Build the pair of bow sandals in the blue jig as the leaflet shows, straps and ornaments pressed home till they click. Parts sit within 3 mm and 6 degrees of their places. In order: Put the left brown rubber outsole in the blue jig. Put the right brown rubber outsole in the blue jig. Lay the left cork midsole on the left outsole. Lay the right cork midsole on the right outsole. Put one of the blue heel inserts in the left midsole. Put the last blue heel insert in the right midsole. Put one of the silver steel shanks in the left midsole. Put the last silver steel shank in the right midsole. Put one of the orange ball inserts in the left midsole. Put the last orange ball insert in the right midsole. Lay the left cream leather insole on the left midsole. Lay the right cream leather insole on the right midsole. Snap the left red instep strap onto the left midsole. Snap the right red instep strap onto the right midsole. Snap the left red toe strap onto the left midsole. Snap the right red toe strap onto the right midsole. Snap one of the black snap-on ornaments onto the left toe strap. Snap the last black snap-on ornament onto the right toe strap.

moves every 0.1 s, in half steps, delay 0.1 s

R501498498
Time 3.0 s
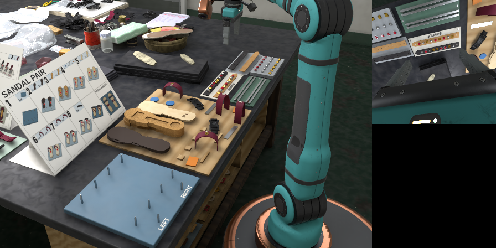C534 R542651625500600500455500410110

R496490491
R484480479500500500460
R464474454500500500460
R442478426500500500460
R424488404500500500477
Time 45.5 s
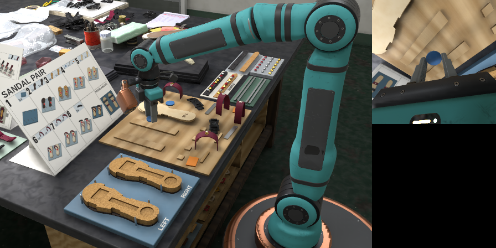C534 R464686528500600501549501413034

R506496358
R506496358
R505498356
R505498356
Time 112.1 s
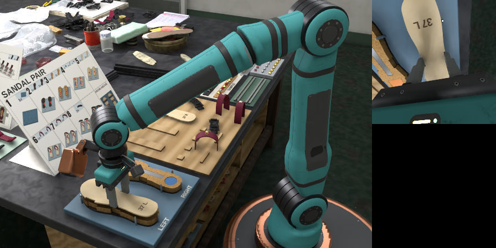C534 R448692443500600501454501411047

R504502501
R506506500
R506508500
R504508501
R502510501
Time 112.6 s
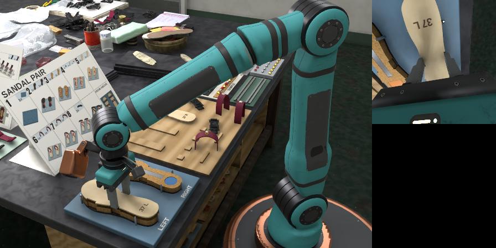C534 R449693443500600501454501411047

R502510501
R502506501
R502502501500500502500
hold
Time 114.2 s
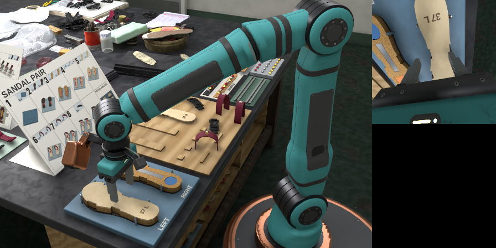C534 R451687452500600500454500411064

R534474636
R536482642
R536488644
R536490644
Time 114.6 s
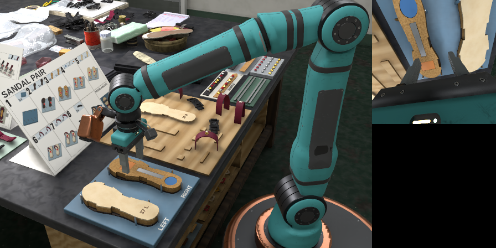C534 R457684477500600500454500411064

R536494644
R536496644
R536500644
R536500644
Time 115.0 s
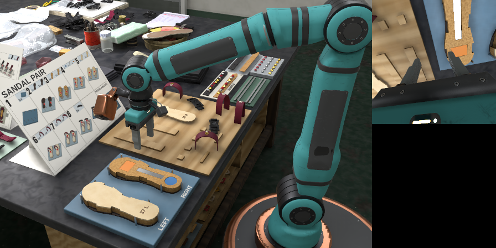C534 R463683502500600500454500411064

R536502644
R534504644
R534508644
R534512644
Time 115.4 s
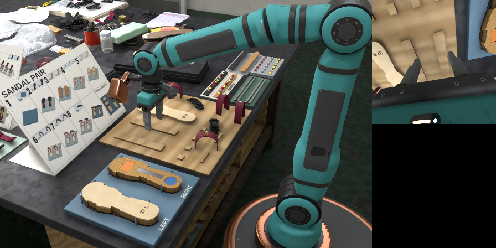C534 R469684528500600500454499411064

R536516644
R536520642
R533522632
R527526617
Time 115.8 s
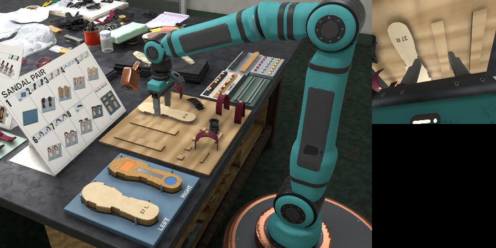C534 R475688554500600500454499411064

R523528591500500500500
R517530566
R510526539
R505520519
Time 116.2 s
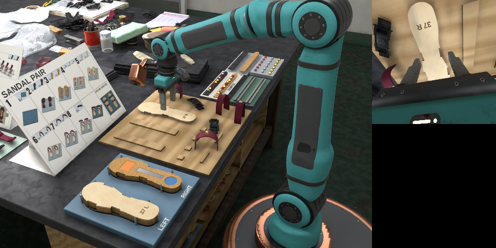C534 R479693567499600499454499411064

R501510506
hold
hold
hold
hold
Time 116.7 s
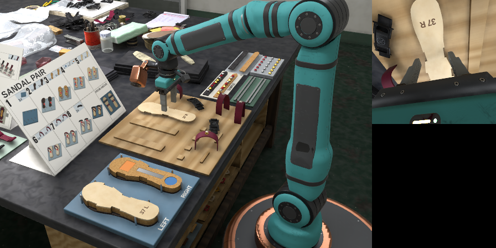C534 R479695568500600499454499411064

hold
R499500496
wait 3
R500508500502498500500
R500518500
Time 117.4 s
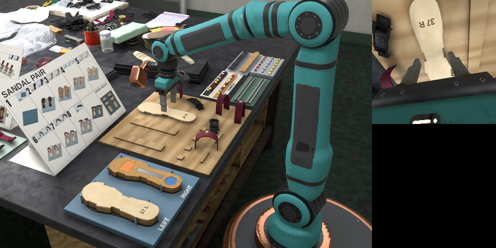C534 R478695568500600500454499411064

R500526498
R500526498
R500518498
R502512500
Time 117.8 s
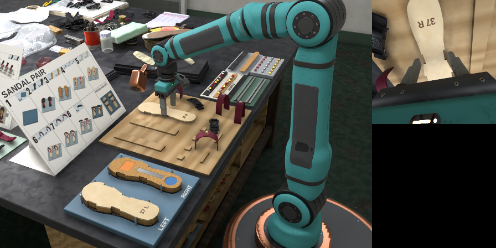C534 R478700568500600500455500411064

hold
R502502500500500500494
hold
R500498498500500500494
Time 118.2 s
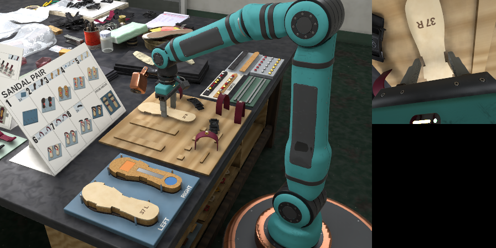C534 R478701568500600500455500411058

hold
R501498498500500500494
R502498500
R502498500500500500494
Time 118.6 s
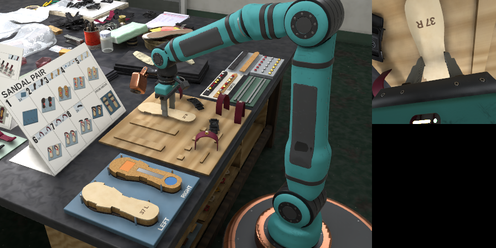C534 R478701568500600500455500411048

hold
R500496498
R500484498
R501470496500500500494
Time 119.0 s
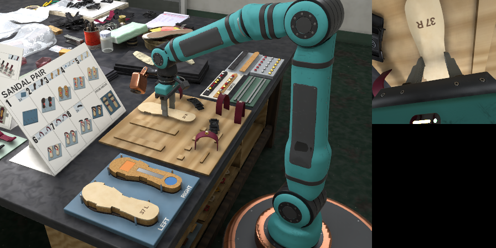C534 R478701568500600500455500411047

R499452480
R496442458
R491442422
R487448392
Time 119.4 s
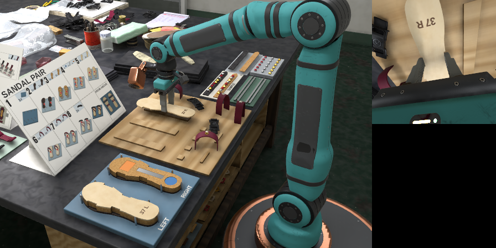C534 R477692562500600500455500411047

R484458370
R482468362
R481476360
R481482360
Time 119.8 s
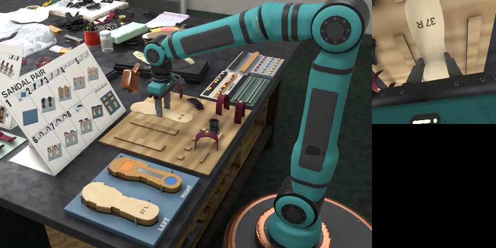C534 R474685538500600501455501411047

R483486360
R483490358
R483494358
R481498358
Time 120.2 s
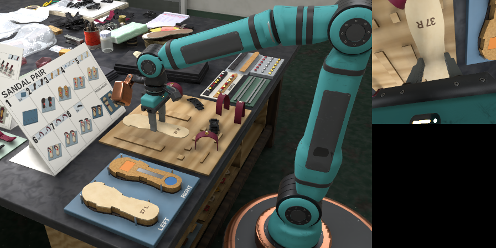C534 R470684512500600501455501411047

R481504360
R484508362
R484516372
R486520388
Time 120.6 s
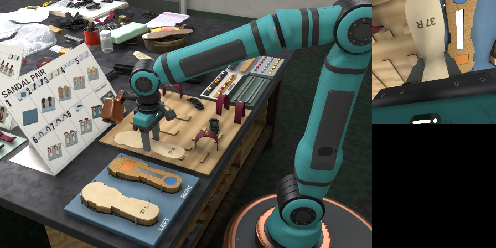C534 R467685487500600501455501411047

R489524414498502500500
R493524440
R497522464
R499518482
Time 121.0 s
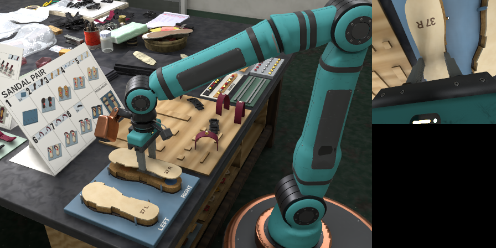C534 R465690475500600501454501411047

R500510494
hold
hold
hold
hold
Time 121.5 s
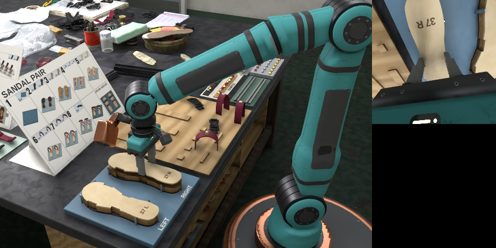C534 R465691474500600500454500411047

hold
R502498501
hold
hold
R502498501
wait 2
R502502501
R504508501500498500500
R504512501
